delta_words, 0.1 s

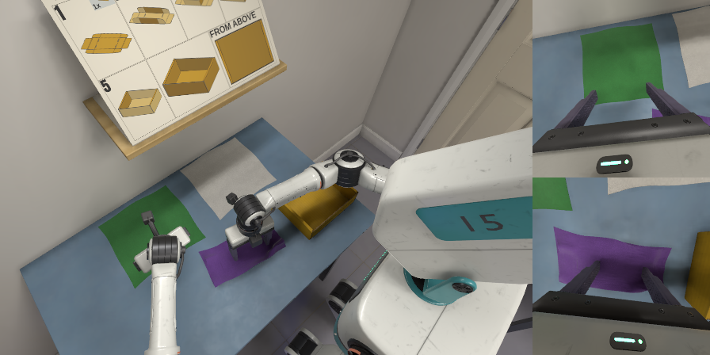R -26 955 356, 0 100 0, 88 0 47, 98. L -281 892 334, -31 88 36, 76 0 65, 115. Base. Camera 969, 2 84 54, 100 -2 0

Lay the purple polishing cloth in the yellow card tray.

R right 2 down 5 away 1 tipaway 0 open 1 L right 0 B500500500
